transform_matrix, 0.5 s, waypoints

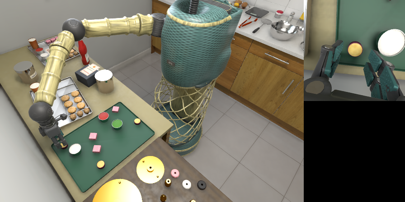R 922 -135 72, -1 0 -100, 22 98 0, 55. Base. Camera 978 537 938, -50 -44 -74, -68 73 2
matrix: -0.976 0.216 -0.006 0.922 0.216 0.976 0.004 -0.135 0.007 0.003 -1.000 0.072; gripper: 0.055
base: 0.000 0.000 0.000

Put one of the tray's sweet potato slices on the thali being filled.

matrix: -0.976 0.216 0.003 0.926 0.216 0.976 0.003 -0.134 -0.003 0.004 -1.000 0.062
